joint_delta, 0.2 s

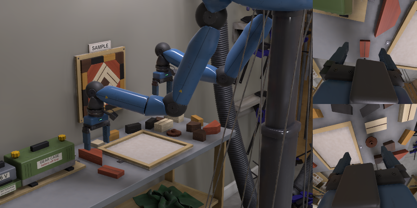R joints -19 22 92 0 -114 19, 531 -64 202, 0 0 -100, 0 -100 0, 94. L joints 29 15 89 0 -103 -29, 469 431 122, 0 0 -100, 0 -100 0, 94. Torso joints 845. Base. Camera -868 1646 852, 61 -73 -30, -77 -64 0

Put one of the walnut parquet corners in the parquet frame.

R498501498499501502500 L499500505501494501500 B500499500
